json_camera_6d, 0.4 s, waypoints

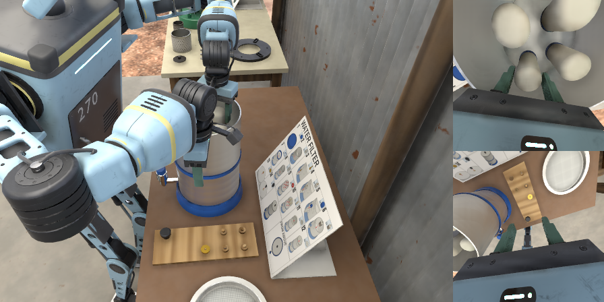R -62 49 814, 0 71 70, -6 70 -71, 54. L -25 -109 1058, 1 72 69, -91 -29 31, 54. Base. Camera 962, -1 -72 -69
{"right": {"position": [-0.062, 0.049, 0.814], "rotation": [0.998, 0.038, -0.044, -0.058, 0.698, -0.714], "gripper": 0.054}, "left": {"position": [-0.025, -0.109, 1.058], "rotation": [-0.420, 0.631, -0.653, -0.908, -0.285, 0.308], "gripper": 0.054}, "base": [0.000, 0.000, 0.000]}

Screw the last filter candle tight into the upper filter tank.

{"right": {"position": [-0.062, 0.049, 0.814], "rotation": [0.998, 0.040, -0.044, -0.059, 0.697, -0.714], "gripper": 0.054}, "left": {"position": [-0.025, -0.110, 1.058], "rotation": [-0.284, 0.666, -0.690, -0.959, -0.190, 0.211], "gripper": 0.038}, "base": [0.000, 0.000, 0.000]}
